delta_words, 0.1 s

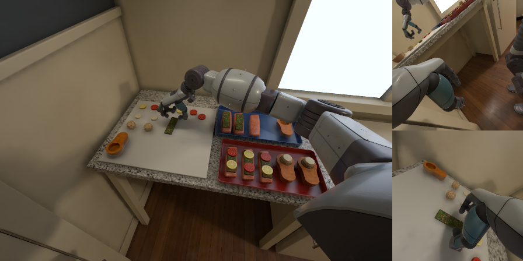R -108 576 641, 1 100 1, -97 1 23, 29, tips 24 24 133, 24 93 135, 8 54 92. L -318 755 27, 4 100 7, -58 8 -81, 35, tips 22 -30 153, 30 -85 155, 6 -86 154. Base. Head -25 46. Camera 1541, 0 72 69, 100 0 0

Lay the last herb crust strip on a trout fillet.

R left 17 tipaway 0 close 1t500500500i500500499m500500500 L right 1 tipaway 0 close 1t500500500i501499499m500500500 E500500
